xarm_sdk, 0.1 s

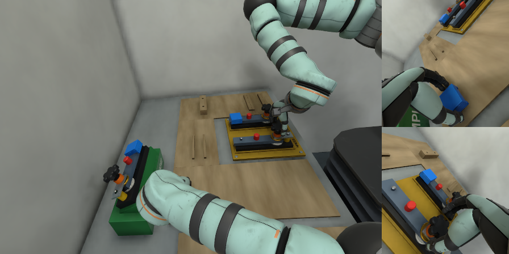R 313 -188 83, 0 1 -100, 10 -99 -1, 57, tips 13 4 105, 19 74 105, 6 74 105. L 606 29 23, 1 0 -100, 2 100 0, 53, tips 13 -6 105, 20 -72 105, 5 -72 105. Base. Camera 533 331 501, 9 -79 -60, -99 -2 -11
right.set_servo_cartesian([313.4, -187.6, 83.4, -179.7, 0.2, 5.9])
right.set_gripper_position(600)
right.move_thumb(12.9, 4.4, 104.7)
right.move_index(19.5, 74.0, 105.3)
right.move_middle(5.8, 73.8, 105.1)
left.set_servo_cartesian([606.3, 28.9, 22.6, -180.0, 0.4, 178.9])
left.set_gripper_position(562)
left.move_thumb(13.0, -6.4, 104.5)
left.move_index(19.8, -72.3, 104.9)
left.move_middle(5.4, -72.4, 105.0)
base.move(0.0, 0.0, 0.0)

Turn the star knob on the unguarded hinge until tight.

right.set_servo_cartesian([313.4, -188.2, 83.0, -179.7, -0.1, 6.5])
right.set_gripper_position(599)
right.move_thumb(13.0, 3.9, 104.7)
right.move_index(19.2, 74.8, 105.2)
right.move_middle(5.8, 74.0, 105.1)
left.set_servo_cartesian([606.5, 29.1, 22.4, -180.0, 0.4, 178.9])
left.set_gripper_position(569)
left.move_thumb(12.2, -6.1, 103.7)
left.move_index(19.8, -72.5, 104.9)
left.move_middle(5.4, -72.1, 105.0)
base.move(0.0, -0.1, 0.0)
